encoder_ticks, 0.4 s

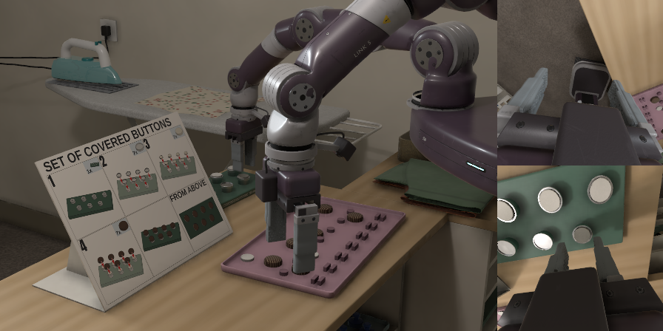R joints 63 80 5 46 0 49 -7, 308 -679 855, 0 -1 -100, -83 -56 1, 41. L joints 0 33 26 69 0 51 0, 535 190 1040, 0 0 -100, 0 -100 0, 94. Torso joints 797. Base. Camera 910 1104 1503, -31 -89 -33, -95 33 0
2765,2955,2099,2574,2043,2608,1967,41,2053,2423,2345,2839,2048,2634,2043,94,797,0,0,2048

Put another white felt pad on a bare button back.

2714,2707,2244,2864,2041,2427,2067,41,2052,2423,2345,2838,2048,2634,2044,94,797,0,0,2048
